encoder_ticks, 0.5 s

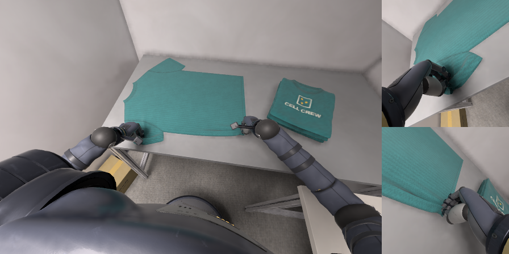R joints 33 32 -55 103 18 -70 48, 534 -119 15, 1 0 -100, 99 15 1, 0, tips 17 48 119, 20 61 125, 4 57 124, -12 54 122, -28 56 109. L joints -35 44 8 130 20 -59 36, 352 356 14, 1 0 -100, -99 -15 -1, 0, tips 17 -50 119, 29 -53 124, 4 -53 124, -12 -52 122, -28 -54 109. Torso joints 723. Base. Head 17 57. Camera 114 21 621, 52 16 -84, 29 -96 0
2422,2417,1426,3224,2254,1252,2591,0,17,48,119,20,61,125,4,57,124,-12,54,122,-28,56,109,1655,2550,2143,3528,2272,1374,2455,0,17,-50,119,29,-53,124,4,-53,124,-12,-52,122,-28,-54,109,723,0,0,2048,2243,2701

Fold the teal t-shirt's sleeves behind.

2423,2414,1424,3216,2256,1252,2589,0,20,72,105,20,39,116,5,48,120,-12,53,122,-28,56,109,1660,2551,2139,3524,2274,1372,2455,0,21,-73,105,20,-35,115,4,-44,120,-12,-51,122,-28,-52,109,723,0,0,2048,2241,2701
